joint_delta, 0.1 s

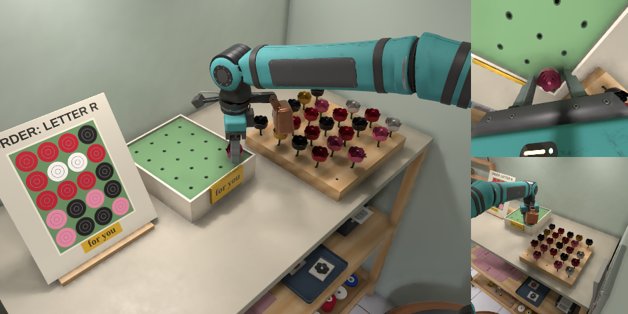R joints -17 8 99 0 74 143, 697 193 886, 0 0 -100, 81 -58 0, 56. Camera 71 706 1515, 60 -50 -63, -63 -77 1

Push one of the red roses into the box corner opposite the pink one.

R502494480500526498500
